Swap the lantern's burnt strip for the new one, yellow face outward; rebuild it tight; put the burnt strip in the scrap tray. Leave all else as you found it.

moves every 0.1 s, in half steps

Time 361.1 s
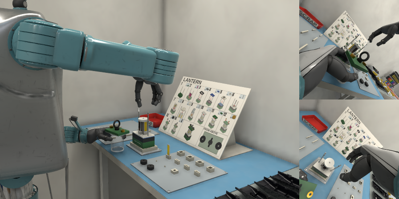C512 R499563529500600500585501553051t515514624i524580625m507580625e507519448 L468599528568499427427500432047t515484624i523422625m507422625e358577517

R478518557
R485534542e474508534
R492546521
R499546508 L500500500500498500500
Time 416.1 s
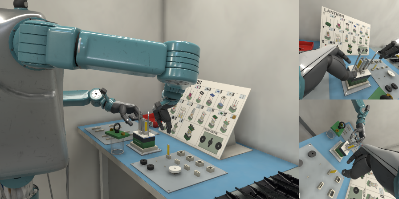C512 R517585511522597513448500585014t515527624i515568626m506543574e518515417 L488590549545553428414503449020t515478624i515428626m506457574e373564561

R520544499 L520516475
R510544502 L520516475
R504540503 L518514477
R502524500 L510508486
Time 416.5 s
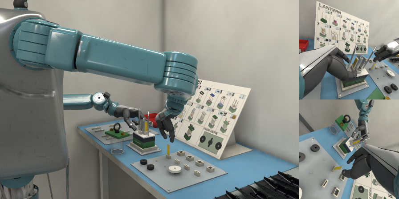C512 R519594511522597514447500585014t515527624i515568626m507543574e517522419 L492593544545553428414503449020t515478624i515428626m506457574e377566558

hold
R500500500 L500500500
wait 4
R498498500
hold
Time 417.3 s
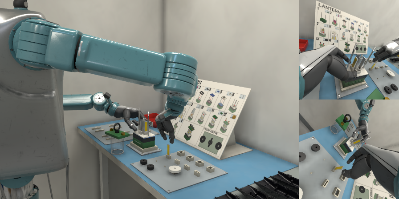C512 R519594511522597514447500585014t515527624i515568626m507543574e516522419 L492593544545553428414503449020t515478624i515428626m506457574e377566557

R498500500
hold
hold
hold
R502512500500502500500 L503506496
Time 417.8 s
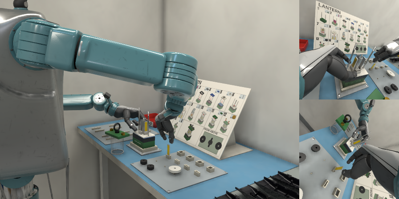C512 R519594511522597514447500585014t515527624i515568626m506543574e516522419 L492593544545553428414503449020t515478624i515428626m506457574e377566557

R504524501500504500500e497506504 L505512493
R504530499500506500500e497508508 L505516493
R504528501 L503516496
R502518500500502500500 L500516498
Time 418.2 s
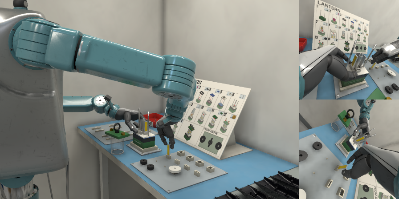C512 R520600511522597513450500587014t515527624i515568626m506543574e516524420 L493596543545553428414503449021t516478624i515429625m506457574e379567556

R502508500 L498520498
L498524498
L498528498
R502500500 L499528496t497498500
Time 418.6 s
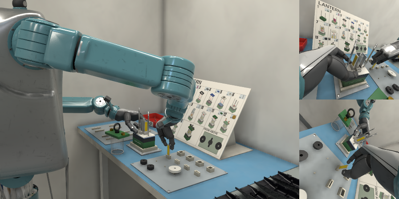C512 R520600511522597513450500587014t515527624i515568626m507543574e515525420 L493596543546552428414505448021t518479624i517430625m506457574e379567556

hold
Lt497496500i498502500
Lt498491499i499506499m500500497
Lt498487497i500510497
Lt497488498i499509498m500500497
Lt497490498i498506499m500500497
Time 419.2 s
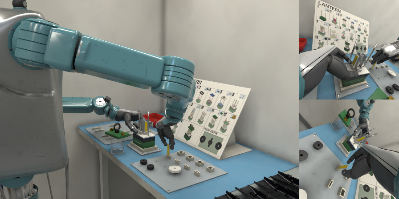C512 R520600511522597513450500587014t515527624i515568626m506543574e516525420 L493596543546552428414505449019t519479625i518433624m506456572e379567556

R504502501 Lt497490498i498505499m500500497
Lt497491498m500500497
R504502503 Lt497493499i498502500m500500497
R504502503 Li498501500m500500497
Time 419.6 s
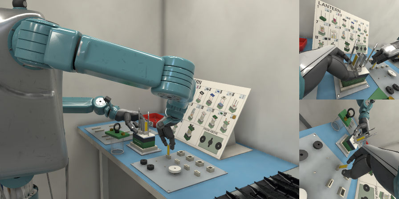C512 R520600511522597513450500587014t515527624i515568626m506543574e515525420 L493596543546552428414505449019t519479624i518433625m506456567e379567556

Lm500500497
Lt497494499i498500500m500499498
Rt500505500i500495500 Lt497496499i498499500m500499500
Lt497497499i498498500m500500502
Ri500495500 Lt497496499i498499500m500501503
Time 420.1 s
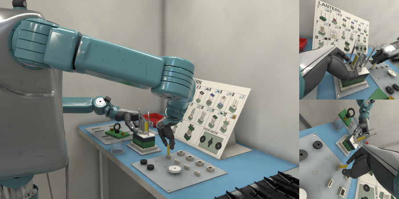C512 R520600511522597513450500587009t515530624i515565626m506543574e515525420 L493596543546552428414505448020t519479624i518433624m506456566e379567556

Rt500504500i501495500 Lt497492499i498502500
Rt500504500i501495500 Lt497488498i499506499m500500499
Rt500504500i501495500 Lt497487498i499507499m500500497
Rt500504500i500496500
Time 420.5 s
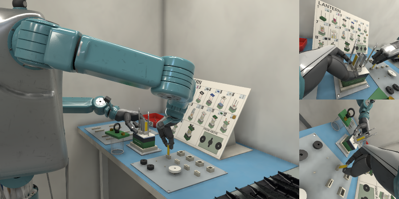C512 R520600511522597513450500587003t515534625i516560626m506543574e515525420 L493596543546552428414505448019t519479624i518433624m506456566e379567556

Rt501511496i502488495m500500499 Lt497488498m500499497
Rt502523491i504476489m500500497 Lt497489498i499505499
Rt504532484i506468482 Lt497492499i498502500
Ri506470484m500500497 Lt497494499i498501500
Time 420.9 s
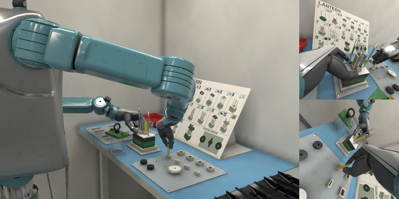C512 R520600511522597513450500587000t515535624i516558625m507543572e515525420 L493596543546552428414505448020t519479624i518433625m506455563e379567556

Ri506469484m500500497 Lt497495499i498499500m500500501
Rm500500497 Lt497496499m500501503
Rm500500497 Lt497497499i498498500m500501504
Lt497495499i498500500m500501504
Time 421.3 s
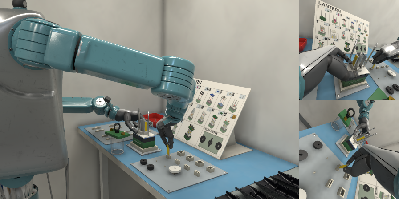C512 R520600511522597513450500587000t515536624i516558625m507544569e515525420 L493596543546552428414505448020t519479624i518433624m506456566e379567556

R502498500m500500497 Lt497491499i498504500m500500501
R502484500 Lt497487498i499507499m500499498
R502466500t504530486i507468483m500500497 Lm500500497
R500452502 Lt497489498i499505499m500500497
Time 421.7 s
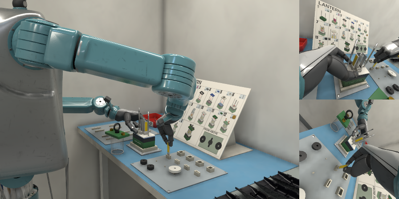C512 R520596511523597513450500587000t515536624i516558625m507544566e516523419 L493596543546552428415505448020t519479624i518433625m506456566e379568556

R489448504m500501497 Lt497492498i498502499m500499498
R467444513e508456501 Lt497493499i498501500
R446442520 Lt497495499i498499500m500500501
R425444526 Lt497493499i498501500
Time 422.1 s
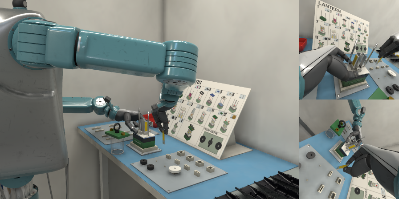C512 R513584513523597513450500587000t515536624i516558625m507545563e518514419 L493596543546552428414505448020t519479624i518433625m506455564e379567556

R414450528 Lt497492499i498503500m500500501
R413456536 Lt497491499m500500499
R420464544 Li498504499
R438482555 Lt497492499i498502500
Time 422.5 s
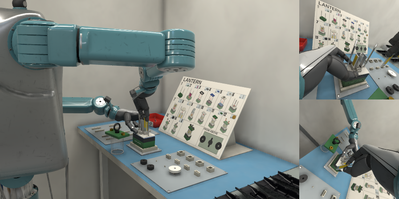C512 R495575520523597513450500587000t515536624i516558625m507545563e517509427 L493596543546552428415505448020t519479625i517433625m506456564e379567556

R461500565500498502500e483500566 Lt497494499i498500500
R481512564 Lt497495499i498499500m500500501
R497516556 Lt497496499i498498500m500500503
R512518540502498500500 Lt497497499m500500504
